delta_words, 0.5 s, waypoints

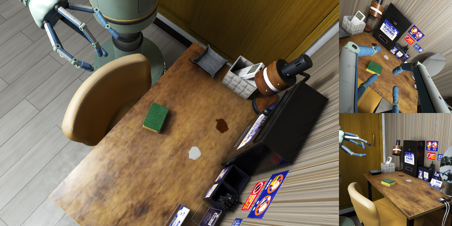R -124 575 383, 78 38 -50, -60 21 -77, 104, tips 0 -64 193, -2 1 186, 34 47 192, -31 42 193, -49 -16 193. Camera 862, 10 93 36, 99 -11 0

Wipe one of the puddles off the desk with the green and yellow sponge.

R right 59 down 83 near 20 tipaway 1 ccw 10 tipleft 18 close 7t500506499i474508482m499500500r502497499l503501499
